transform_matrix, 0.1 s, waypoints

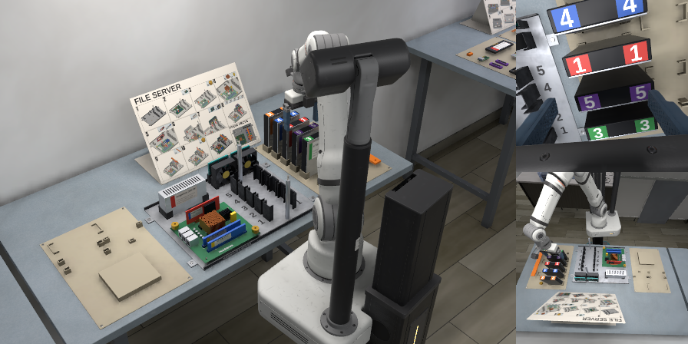R 475 -336 176, 0 0 -100, -25 -97 -1, 103. Base. Camera -610 945 1208, 57 -57 -59, -71 -70 -1
matrix: 0.969 -0.247 0.005 0.475 -0.247 -0.969 0.004 -0.336 0.003 -0.005 -1.000 0.176; gripper: 0.103
base: 0.000 0.000 0.000

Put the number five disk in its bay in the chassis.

matrix: 0.990 -0.144 0.002 0.467 -0.144 -0.990 0.000 -0.348 0.002 -0.001 -1.000 0.176; gripper: 0.110
